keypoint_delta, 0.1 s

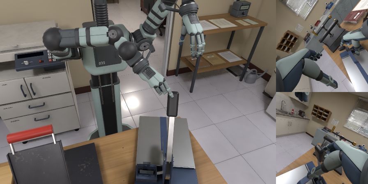R 105 456 573, 50 87 4, 43 -21 -87, 54, tips 12 -7 104, 12 82 106, 5 36 63, -9 33 55. L 182 325 659, 0 100 0, -33 0 94, 81, tips 13 10 103, 18 -89 104, 3 -89 105, -11 -90 102. Camera 812, 1 63 78, 100 -1 0

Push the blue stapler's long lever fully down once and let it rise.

R504516520497500506503500499t500501500i500504499m500500500r500500500 L499500501501499499501499499
